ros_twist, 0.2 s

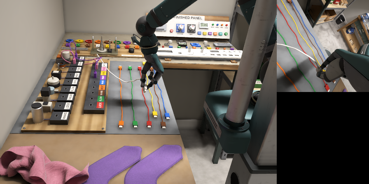R 272 398 96, -26 40 -88, 14 -89 -44, 1, tips 15 36 124, 16 58 125, 7 45 64. Base. Camera -686 522 608, 87 -9 -49, -7 -100 6

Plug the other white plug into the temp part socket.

twist: {linear: {x: 0.017, y: 0.034, z: -0.072}, angular: {x: 0.00, y: 0.00, z: 0.00}}
gripper: {position: 0.000}
thumb: {thumb_x: 0.000, thumb_y: 0.000, thumb_z: 0.000}
index: {index_x: 0.000, index_y: 0.000, index_z: 0.000}
middle: {middle_x: 0.000, middle_y: 0.000, middle_z: 0.000}
cmd_vel: {linear: {x: 0.001, y: 0.000}, angular: {z: 0.00}}
